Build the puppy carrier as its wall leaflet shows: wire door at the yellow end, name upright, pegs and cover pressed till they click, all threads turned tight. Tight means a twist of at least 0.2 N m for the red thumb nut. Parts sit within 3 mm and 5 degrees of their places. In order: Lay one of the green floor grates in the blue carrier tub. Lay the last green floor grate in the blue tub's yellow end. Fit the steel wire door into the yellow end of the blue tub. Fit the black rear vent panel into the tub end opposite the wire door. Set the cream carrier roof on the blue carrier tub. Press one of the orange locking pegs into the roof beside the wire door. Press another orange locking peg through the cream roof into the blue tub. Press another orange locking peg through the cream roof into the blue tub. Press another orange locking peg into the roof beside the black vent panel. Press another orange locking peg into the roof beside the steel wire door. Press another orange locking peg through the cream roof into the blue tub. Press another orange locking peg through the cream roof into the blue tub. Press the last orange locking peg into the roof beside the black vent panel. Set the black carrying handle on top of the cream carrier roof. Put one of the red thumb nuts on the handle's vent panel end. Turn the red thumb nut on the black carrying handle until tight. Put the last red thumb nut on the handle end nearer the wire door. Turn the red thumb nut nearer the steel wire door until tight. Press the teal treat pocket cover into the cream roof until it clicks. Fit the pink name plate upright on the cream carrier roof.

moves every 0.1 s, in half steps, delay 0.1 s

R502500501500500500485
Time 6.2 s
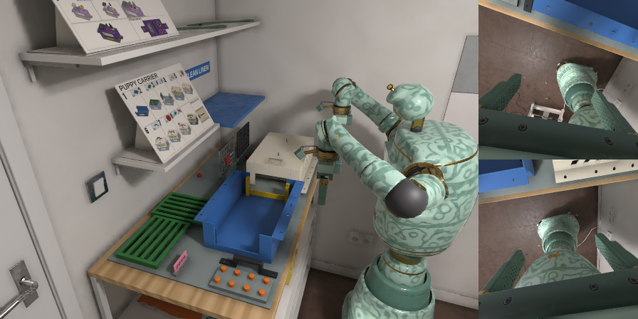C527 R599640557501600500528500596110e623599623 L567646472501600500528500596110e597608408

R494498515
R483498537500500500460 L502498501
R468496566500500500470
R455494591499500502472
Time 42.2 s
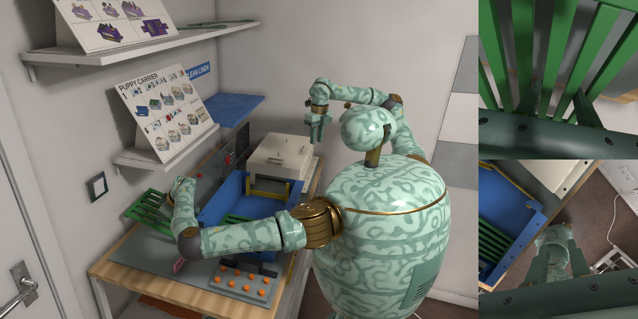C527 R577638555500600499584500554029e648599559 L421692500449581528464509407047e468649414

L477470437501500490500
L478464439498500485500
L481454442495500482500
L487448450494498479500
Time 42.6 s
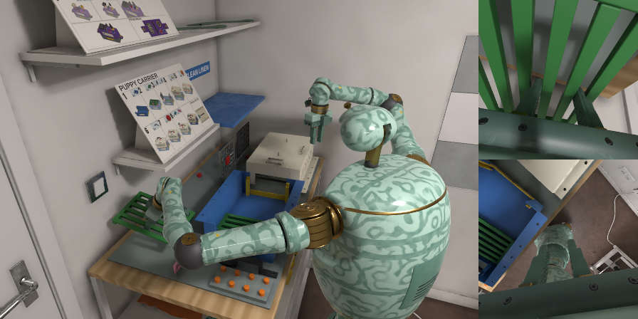C527 R577638555500600499584500554029e648599559 L416684487458586527465512407047e469644405

L499446452492498477500
L517448455490500476500
L542462464490502483500
L559476476493502490500
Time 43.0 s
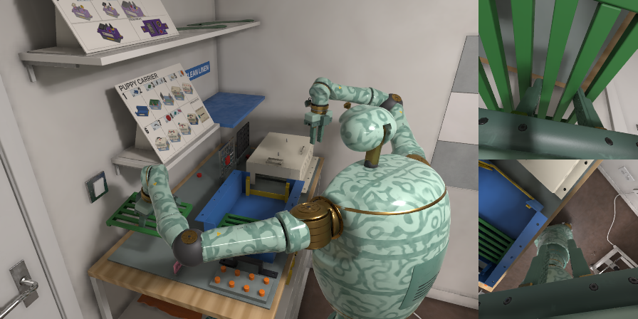C527 R577638555500600499584500554029e648599559 L420674477472594521466511407047e469640403

L571484492495502496500
L574488505498502501500
L574488517497502503500
L576486526497500503500
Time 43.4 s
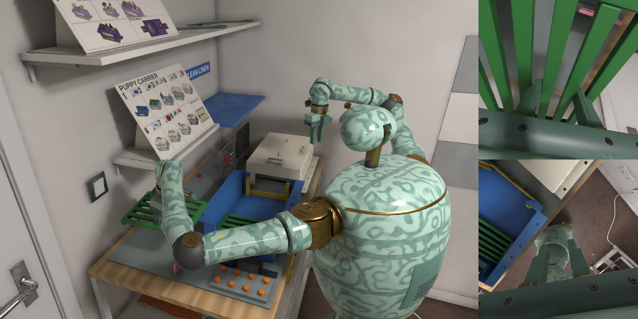C527 R577638555500600499584500554029e648599559 L435671477472594519465508407047e470638399

L586486535497500503500e494488519
L594486542497500503500
L598486549497500503500
L596490555498500501500
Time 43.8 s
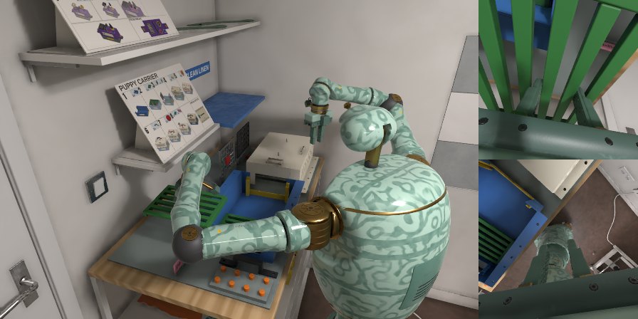C527 R577638555500600499584500554029e648599559 L454668485469594516465505406047e469636406

L593492560496500501500
L590496562
L590498564498502499500
L590498562
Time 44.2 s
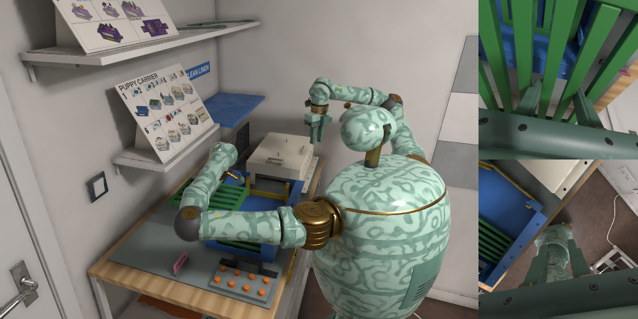C527 R577638555500600499584500554029e648599559 L474668498469594514465502406047e468632424

L586500561
L586502563500500500500
L585502564
L587504567499500502500
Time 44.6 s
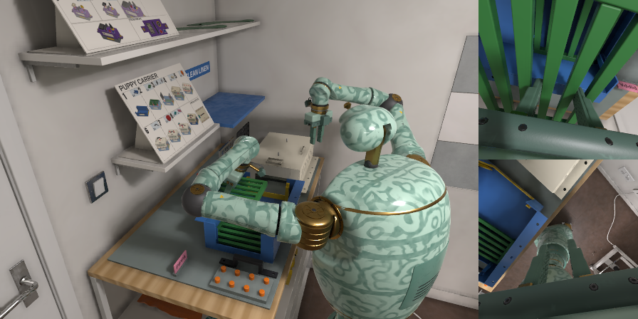C527 R577638555500600499584500554029e648599559 L493669512468594512465501406047e472627444

L585506566
L582508563
L578512560
L571518556
